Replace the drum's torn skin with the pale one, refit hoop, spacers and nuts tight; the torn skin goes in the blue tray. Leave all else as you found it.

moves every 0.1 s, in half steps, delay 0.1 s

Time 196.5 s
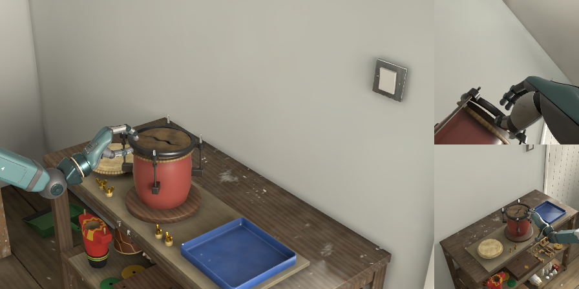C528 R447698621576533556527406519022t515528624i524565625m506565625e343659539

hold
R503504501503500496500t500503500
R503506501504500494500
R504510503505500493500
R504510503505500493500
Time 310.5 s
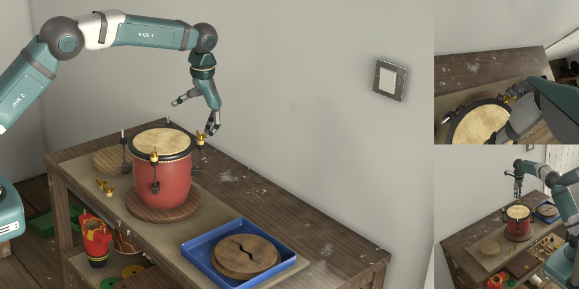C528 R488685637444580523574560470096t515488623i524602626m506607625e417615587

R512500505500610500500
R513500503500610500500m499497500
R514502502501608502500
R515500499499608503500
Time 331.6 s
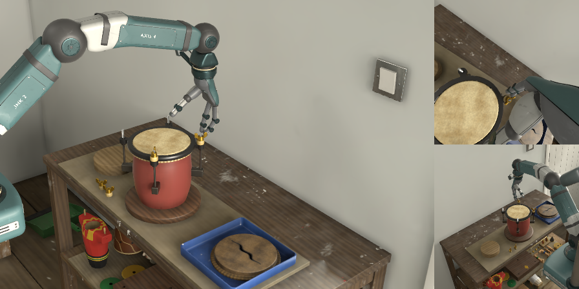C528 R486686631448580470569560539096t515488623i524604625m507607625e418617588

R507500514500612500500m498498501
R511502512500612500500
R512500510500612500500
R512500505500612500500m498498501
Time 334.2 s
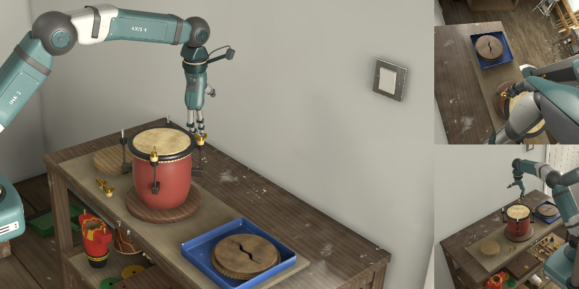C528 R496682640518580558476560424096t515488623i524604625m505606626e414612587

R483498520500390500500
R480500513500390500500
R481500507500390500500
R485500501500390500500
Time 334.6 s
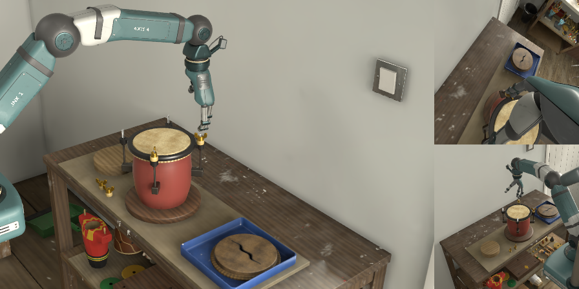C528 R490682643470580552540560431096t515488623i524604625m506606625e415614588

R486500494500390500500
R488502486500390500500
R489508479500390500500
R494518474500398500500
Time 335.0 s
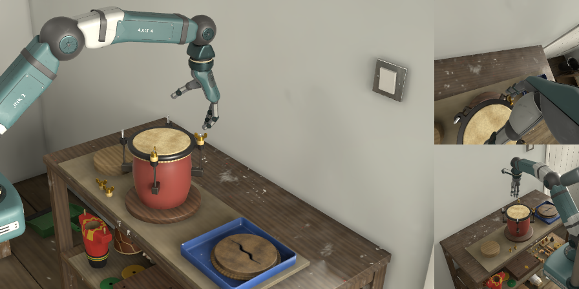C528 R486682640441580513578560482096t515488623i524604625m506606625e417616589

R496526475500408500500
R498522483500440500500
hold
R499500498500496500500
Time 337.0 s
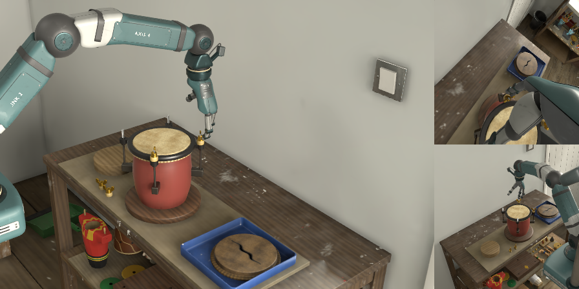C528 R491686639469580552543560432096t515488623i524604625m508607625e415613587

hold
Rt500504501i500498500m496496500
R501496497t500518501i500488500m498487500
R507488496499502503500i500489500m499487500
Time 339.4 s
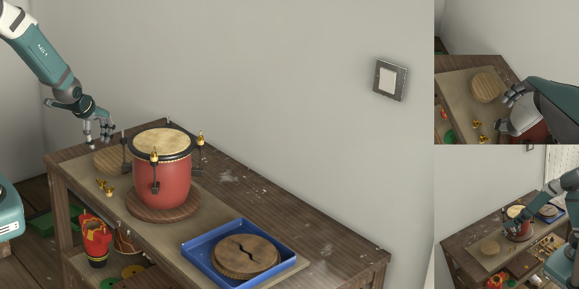C528 R419717651500600500552500585036t515521624i524572625m506573625e377594577

R499604503
R500580500
R500548500
R500520500
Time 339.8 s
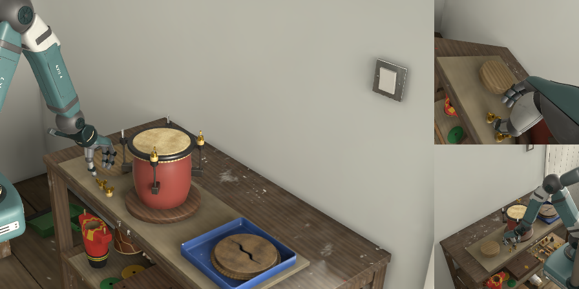C528 R419737651500600500553500585037t515521624i524572625m506573625e388603595

hold
hold
R502514499
R500528500
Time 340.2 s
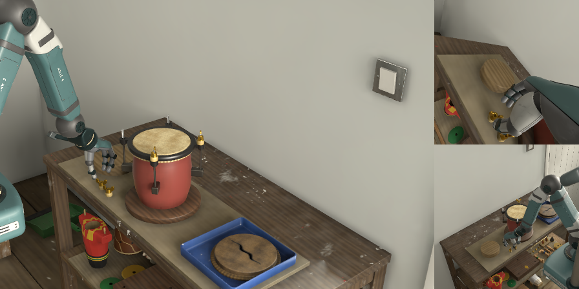C528 R419739652500600500553500585037t515521624i524572625m506573625e390604597

R500534500
R500534500
R500536500
R500532500
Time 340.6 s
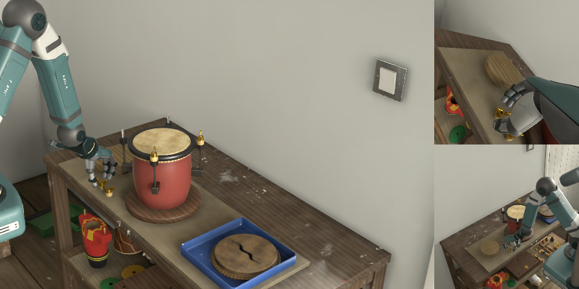C528 R419746652500600500553500585037t515521624i524572625m506573625e393609603

R500520500
hold
hold
Rt500505500i500495500m500495500
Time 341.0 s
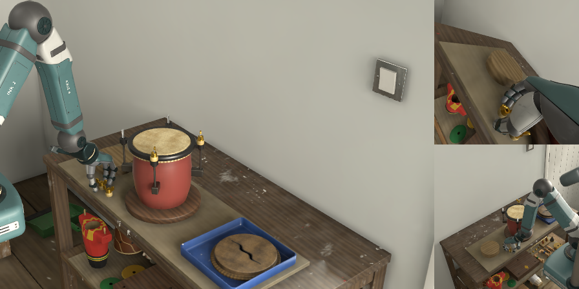C528 R419750652500600500553500585036t515521624i524572625m506573625e395612606

hold
Ri500495500m500495500
Rt500504500i500495500m500495500
Rt500504500i500495500m500495500
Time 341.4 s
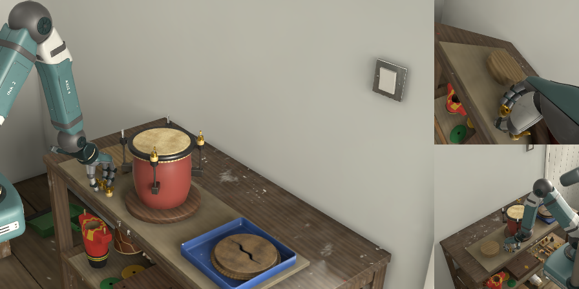C528 R419750652500600500553500585028t515525624i524567625m506568625e395612606

Rt500504500i500495500m500495500
Rt500505500i500495500m500495500
Rt500505500i500495500m500495500
Rt500505500i500495500m500495500
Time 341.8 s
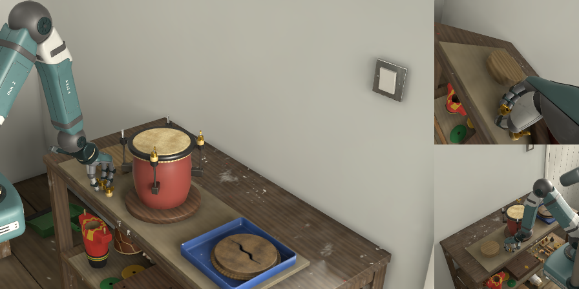C528 R419750652500600500553500585018t515528625i524561625m506562625e395612606

Rt500506500i500495500m500495500
Rt500501500i500494500m500500499
Rt500506498i499498499m500498498
Rt500510497i499498498m500496498
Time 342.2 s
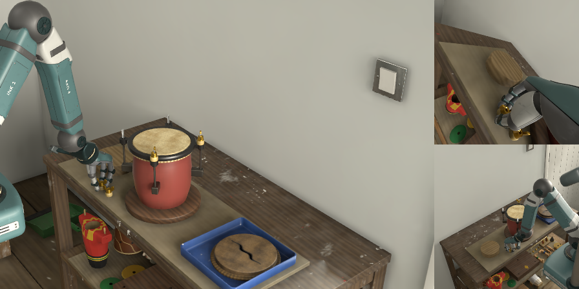C528 R419750652500600500553500585014t515529625i524557626m506560626e395612606

Rt501513496i499498498m500495498
R500498500t501510498
R500486500t500507498i500498499
R500472500
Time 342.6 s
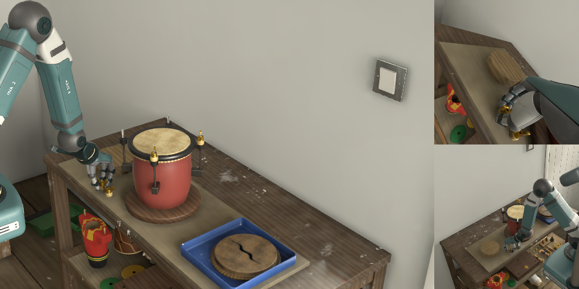C528 R419749652500600500553500585012t516531625i524557625m507560625e395612606

R502466499
R502468499i499498500m499496499
R500480500
hold
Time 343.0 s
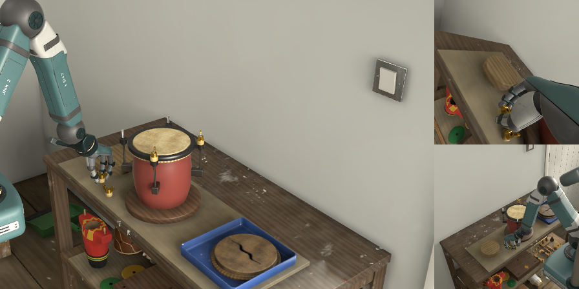C528 R419743652500600500553500585013t515531624i524558625m506560626e392607601

hold
hold
R500472500
R500442500
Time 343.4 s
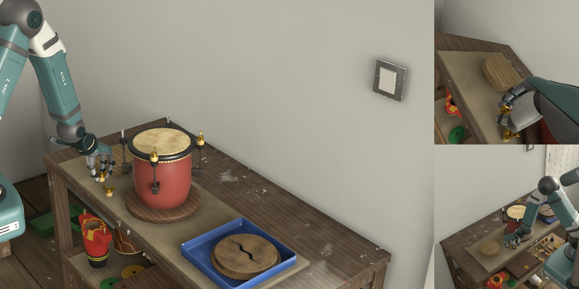C528 R419742652500600500553500585013t515531624i524558625m506560626e391607600

R499416498
R500402500
R500396500
R500396500t500508498i500497499m500494498
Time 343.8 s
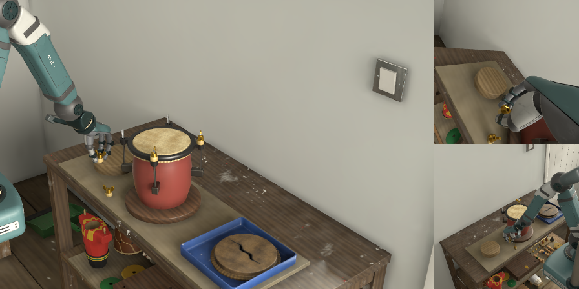C528 R419723652500600500553500585013t515531624i524558625m506560626e383598587

R500394500t500509498i499496499
R503396501m500494497
R512398501500502500500
R526404507500504500500
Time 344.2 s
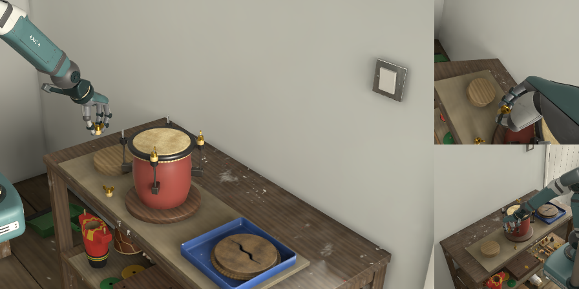C528 R419700652500600500553500585012t515531624i523557625m506560626e372592569

R554428513500510500500t500508498i500498499m500495498
R582458519498514501500m500496498
R599482523498516501500t500507498
R606496522500516500500
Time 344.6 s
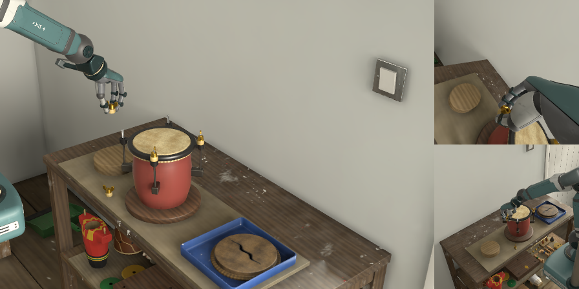C528 R432687655500600500560500580012t515531625i524557625m506560625e371591566

R607500520501516497500t500508498m500495498
R607502520501514497500t500509498i499497499m500494498
R607502520501512497500t500510498
R599504519501512497500
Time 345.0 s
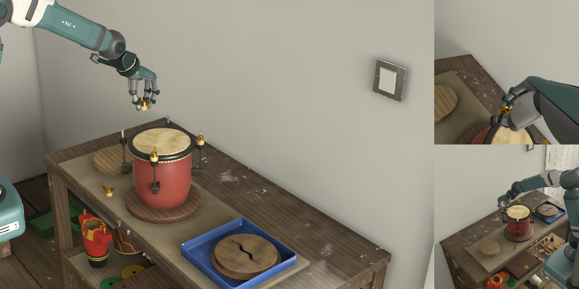C528 R454687660499600500568501573012t515531625i524557625m507560625e382595577

R573518512502508499500
R546530506502504499500
R521522501501502497500
R506508499t500506498i500498499m499495498
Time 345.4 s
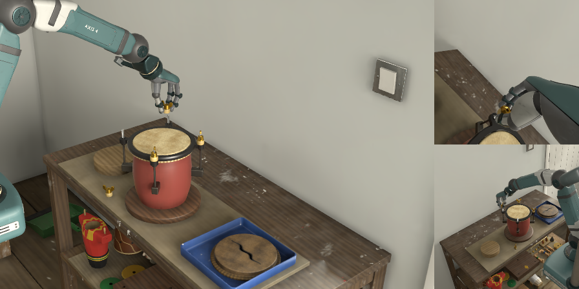C528 R468691662500600500572500569012t515531625i523557625m507560626e392599584

hold
hold
R504504498m500495498
R504506498
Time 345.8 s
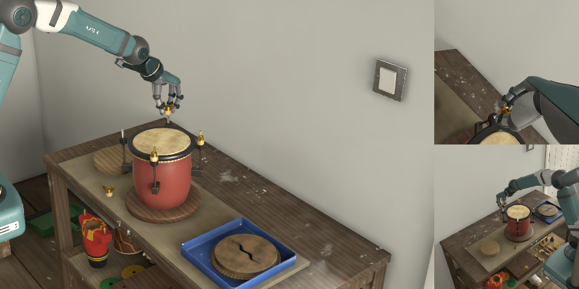C528 R468691662500600500572500569013t515531625i524557625m506560626e393600584

R502506499
R499508498
R499508498
R502506499
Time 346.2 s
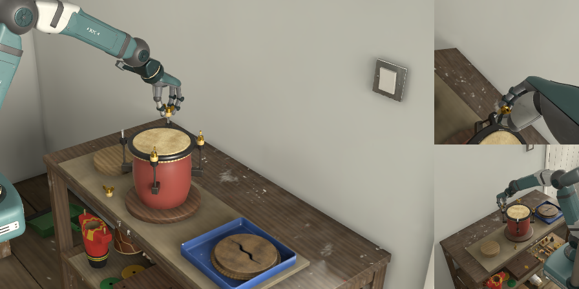C528 R468693662501600500572499569013t515531624i524557625m506560626e393600585

R500504500
R500502500
hold
hold
R500506500
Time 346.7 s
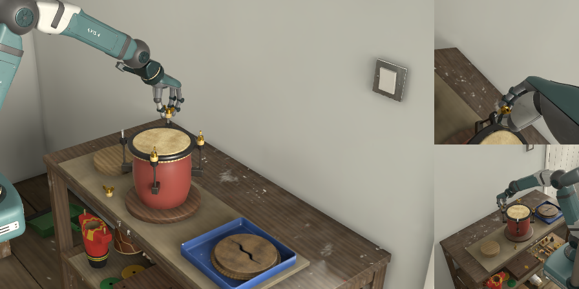C528 R469693662500600500572500569013t515531624i524557625m506560626e394600585

R500510500
R500512500
R500510500
R500510500
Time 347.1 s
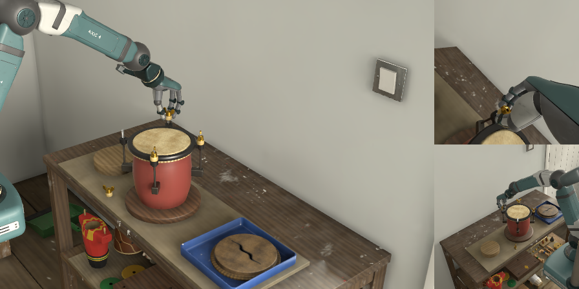C528 R469696662500600500572500569013t515531624i524557625m506560626e394601586

R500512500
R500516500
R500516500
R499510498
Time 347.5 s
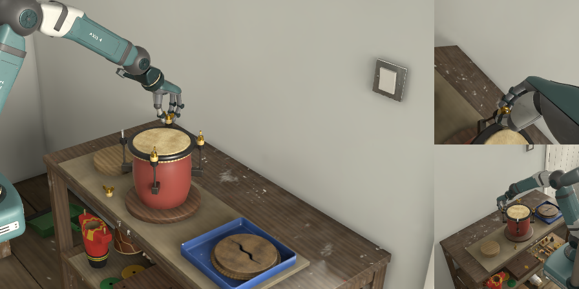C528 R469699662500600500572500569013t515531624i524557625m506560626e395601587

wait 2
R500500500
hold
Rt500503499i500499500m500497499
Rt500501500i500501500m500499500
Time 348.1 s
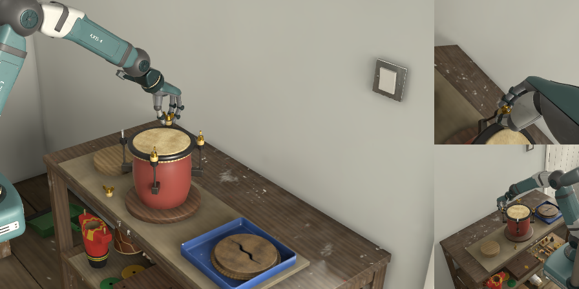C528 R468699662501600500572500569013t515531624i524557625m506560626e395602587

Rt500498500i500502500m500502500
Rt500496500i500504500m500505500
Rt500491499i500511500m500511499
hold
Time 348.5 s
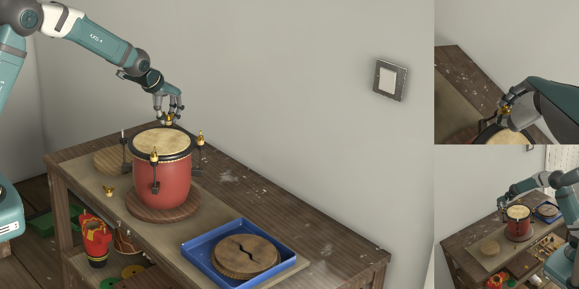C528 R468699662500600500572500569017t515529625i524559625m506562626e395602587

Rt500496500m500506500
Rm500501500
Rt500502500
hold
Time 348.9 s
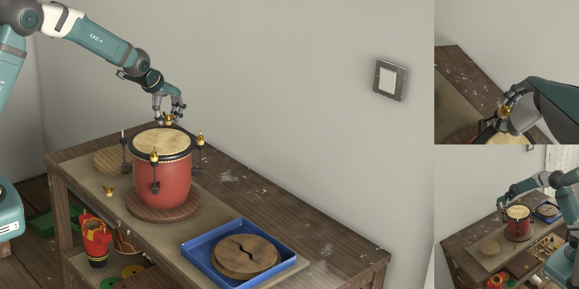C528 R468699662500600500572500569033t515522624i524569625m506571625e395602587

Rt500501500
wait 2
R500480500t500487500i500513500m500512500
R500458500t500475500i500525500m500524500
R500442496495494498500t500468499i500531500m500534500
R501436493487484497500t500474499i499523500
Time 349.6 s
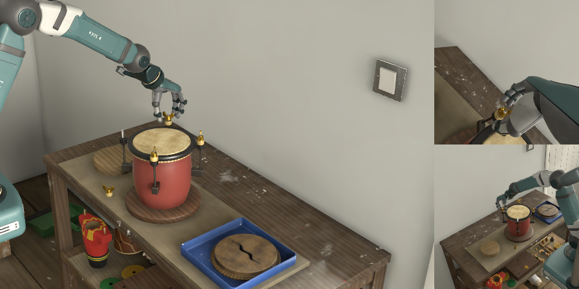C528 R468695662501600500572499569052t515514625i524581626m506581626e394601586

R499454485473464491500
R500476478460442487500t500494499i500505499
R503488476452432486500
R506488477455428487500
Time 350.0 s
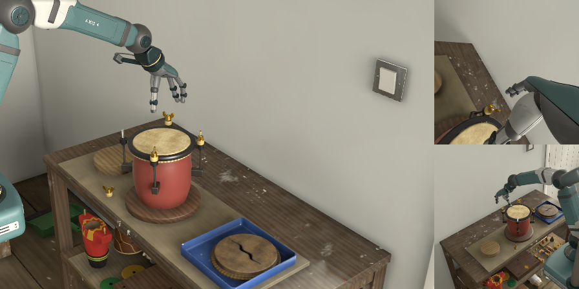C528 R469685658509598482552510585096t515488623i523603625m506606625e392599584

R508488480457426490500
R510488484460426491500
R512488489461424495500
R513488491464422496500
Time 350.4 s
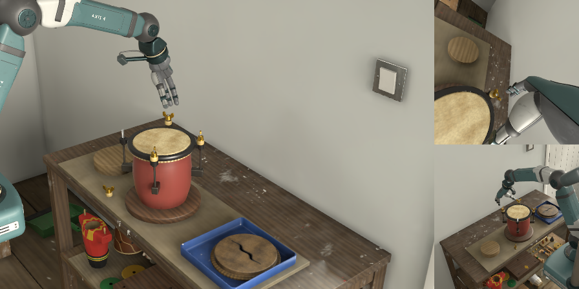C528 R471683653529589465510534593096t515488623i524606624m506606625e395601587

R513488495468422498500
R511492499469420500500
R509494504471418504500
R508494507473420505500
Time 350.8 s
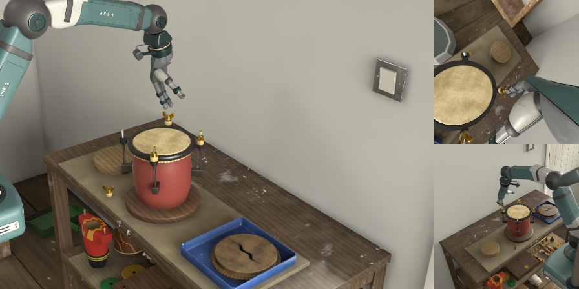C528 R474680652555578469455558567096t515488623i524606624m506606625e399605591

R507496510477420507500
R504500512479422508500
R500502513485432510500
R499502512488448508500
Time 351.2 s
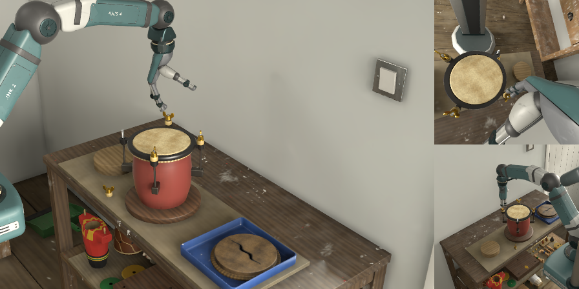C528 R476679655563577492425563518096t515488623i524606624m506606625e403609596

R501500506494470505500
R501500502
hold
hold
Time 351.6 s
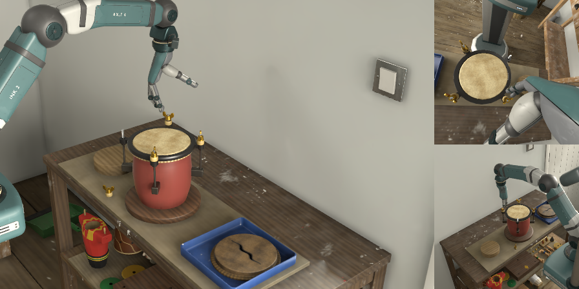C528 R476679658560580503420560495096t515488623i524606624m506606625e405612598

R499512498500510500500
R496522497500518500500
R496528497500514500500
R497528499500512500500
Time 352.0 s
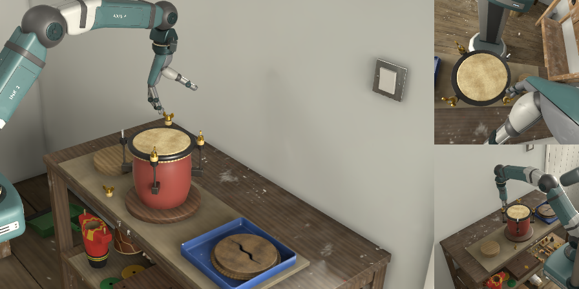C528 R475681657560580499420560501096t515488623i524606624m506606625e405612598

R495520498500548500500
R492506497500592500500
R487500497500612500500
R482500496502616499500
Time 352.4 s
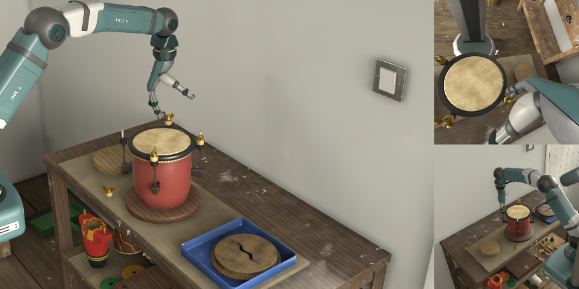C528 R474685656556580477426560529096t515488623i524606624m507606625e406614600

R481500498502616499500
R480500501500618500500
R483500506500618500500m498499500
R484500508500616500500
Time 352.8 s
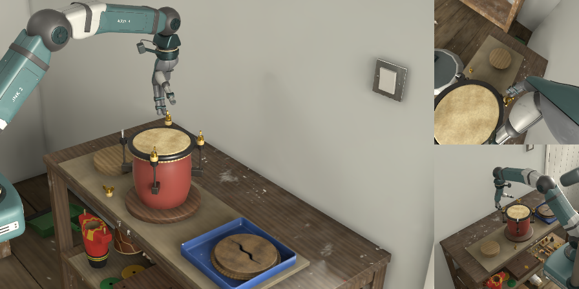C528 R468685654519580443475560576096t515488623i524606624m508607625e407615601

R486500512502616499500
R489500514502618499500m497499501
R492500515500616500500
R495500516500616500500
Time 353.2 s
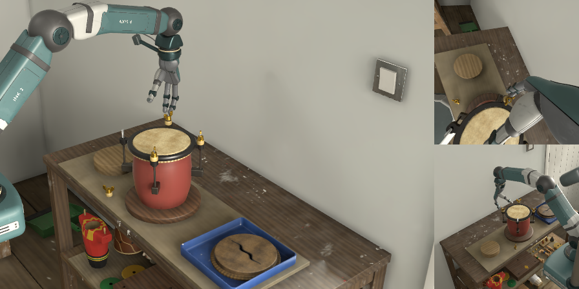C528 R463685657468580449542560568096t515488623i524606624m507607625e408615600

R497500517500618500500m498498500
R502500517500618500500
R505500515500618500500m498497500
R509500513500618500500
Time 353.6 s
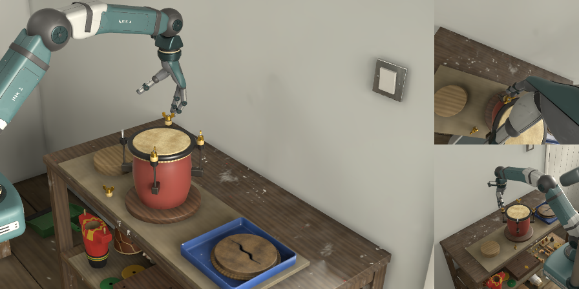C528 R462685663440580491579560511096t515488623i524606624m506608625e407614599

R510500511500616500500
R512500510500616500500
R514500506500618500500m499497501
R515500503500618500500
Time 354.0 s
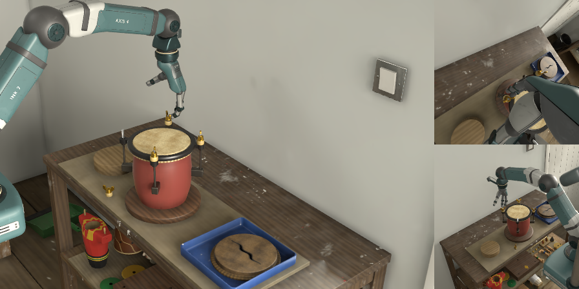C528 R465685668455580540560560447096t515488623i524606624m506607625e406612598

R515500499498618501500
R514500497499616503500
R512500494500616500500
R510500493500608500500
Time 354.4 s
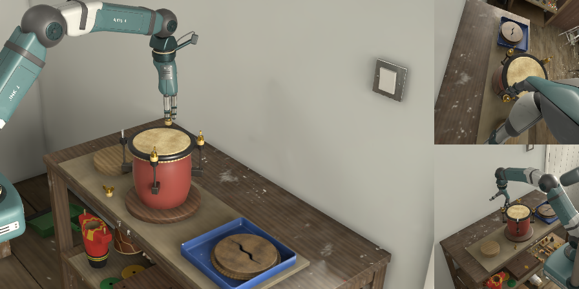C528 R470686668496580560506560420096t515488623i524606624m506606626e405612598

R504500495498568501500m499498500
R502500499498526501500
hold
R498500501
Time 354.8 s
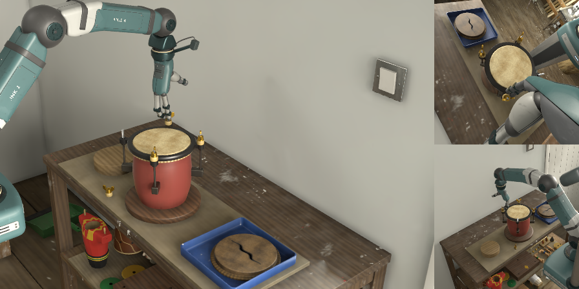C528 R474686667532580551457560432096t515488623i524606624m507606625e405612599

R496498502500492500500
R490486503500462500500
R482474505500428500500
R474476506500404500500m499499500
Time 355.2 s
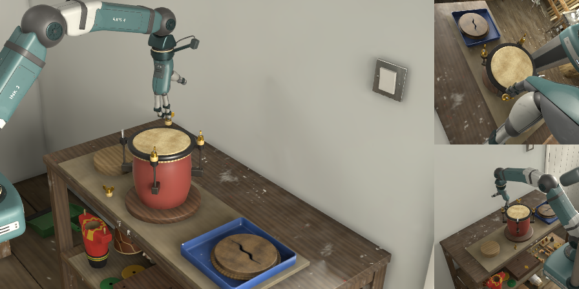C528 R473684667526580554466560428096t515488623i524606624m506606625e404612598

R470486506500392500500m500501500
R468494503500386500500m501502500
R469496496500384500500
R471498488500386500500
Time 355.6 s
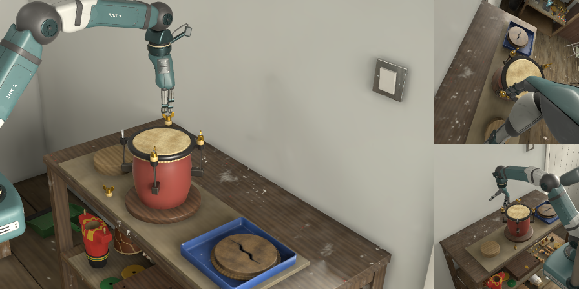C528 R465681669480580557527560425096t515488623i524606624m506605626e402609596

R473500482500386500500
R477500476500386500500
R481500472500386500500
R489500470500386500500
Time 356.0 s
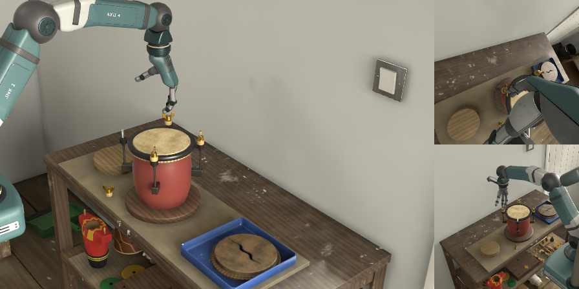C528 R457681664444580522574560471096t515488623i524606624m506606626e402608595

R497500468500384500500
R503500467500384500500
R508500467500386500500
R516500469500386500500
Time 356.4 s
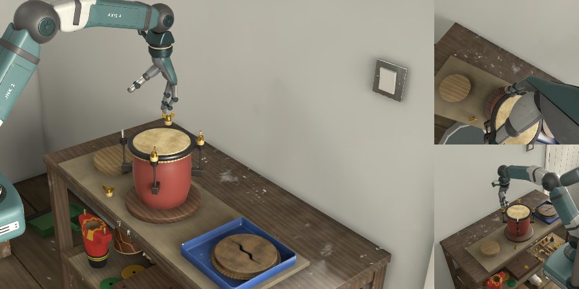C528 R456681656444580478574560530096t515488623i524606624m506606626e402608594

R523500475500386500500
R528500479498386501500
R530500485498386501500
R532500493500384500500
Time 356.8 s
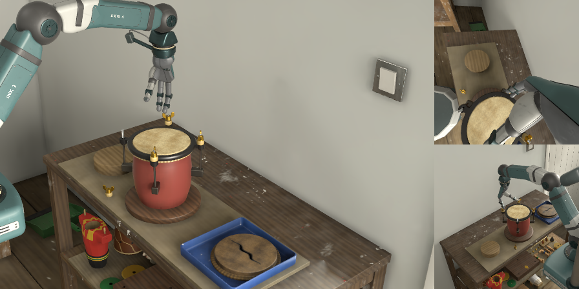C528 R462681648487580441518560578096t515488623i524606624m506606626e404609595

R533500499500384500500
R532500506500386500500
R530500511500386500500
R528500519500386500500
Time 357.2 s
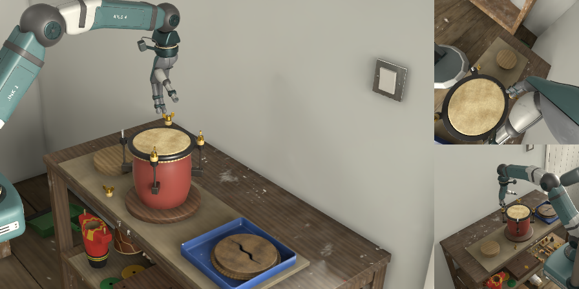C528 R471681648536580452453560564096t515488623i524606624m506606626e405611596

R523500524500386500500
R516504528500386500500
R509508531500386500500
R502520530500394500500
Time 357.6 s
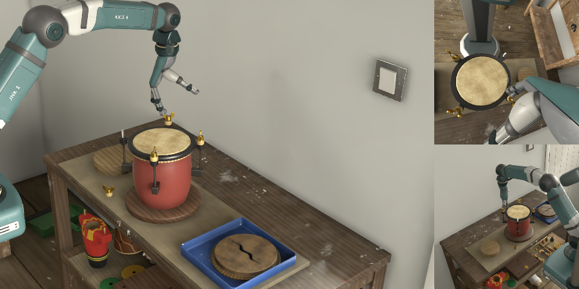C528 R477681654560580495420560506096t515488623i524606624m506606626e406612597

R498528526500410500500
R498518514500446500500
R498506505
hold
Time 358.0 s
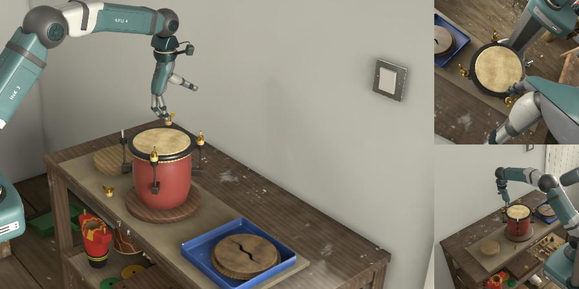C528 R477685661551580532432560458096t515488623i524606624m506606626e406612598

R500500500
hold
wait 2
R502498499
hold
